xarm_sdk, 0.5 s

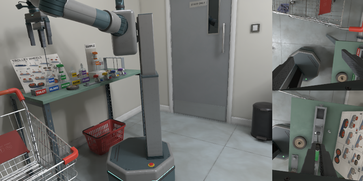R 656 -28 1195, 0 -1 -100, 78 -63 0, 11. L 510 329 1217, 0 0 -100, 90 -43 0, 128. Base. Camera -33 1543 1222, 1 -96 -26, -100 1 -8
right.set_servo_cartesian([655.8, -27.6, 1194.7, 179.9, 0.3, 51.0])
right.set_gripper_position(72)
left.set_servo_cartesian([509.6, 329.1, 1217.0, 180.0, -0.1, 64.4])
left.set_gripper_position(850)
base.move(0.0, 0.0, 0.0)

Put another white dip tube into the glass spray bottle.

right.set_servo_cartesian([658.8, -29.0, 1169.5, 180.3, 0.1, 51.0])
right.set_gripper_position(52)
left.set_servo_cartesian([510.3, 329.1, 1216.7, 180.0, -0.1, 64.4])
